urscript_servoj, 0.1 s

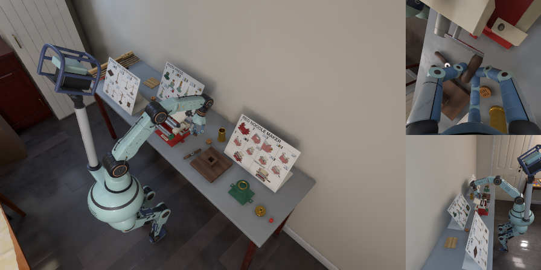R joints 7 38 63 0 92 -6, 499 -67 88, -40 4 -92, 92 -1 -40, 13, tips 0 -21 147, 7 9 142, -7 9 142. Torso joints 196. Base. Camera -227 -955 1396, 44 48 -76, 73 -68 -2
servoj([0.1250, 0.6631, 1.1020, 0.0066, 1.6059, -0.1123])
rq_move(232)
set_thumb([0.000, -0.021, 0.147])
set_index([0.007, 0.009, 0.142])
set_middle([-0.007, 0.009, 0.142])
set_torso([0.196])
set_base([0.000, 0.000, 0.0000])

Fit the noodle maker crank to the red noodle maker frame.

servoj([0.1241, 0.6628, 1.1086, 0.0085, 1.6015, -0.1097])
rq_move(254)
set_thumb([0.000, -0.006, 0.140])
set_index([0.001, 0.001, 0.138])
set_middle([-0.004, -0.001, 0.139])
set_base([0.000, 0.000, 0.0002])
